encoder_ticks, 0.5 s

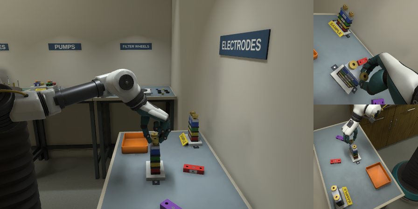R joints 10 55 90 45 -64 16, 479 -553 139, 0 0 -100, 97 -25 0, 18, tips 15 29 124, 24 62 125, 6 63 125, -10 41 57, -22 41 52. Torso joints 441. Base. Camera 109 -1108 432, 54 80 -26, 83 -56 0
2162,2670,3075,2557,1320,2228,18,15,29,124,24,62,125,6,63,125,-10,41,57,-22,41,52,441,0,0,2048

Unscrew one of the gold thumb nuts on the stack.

2364,2659,2823,2894,1158,1506,3,15,41,120,23,53,122,6,56,123,-11,43,55,-21,42,51,441,0,0,2048
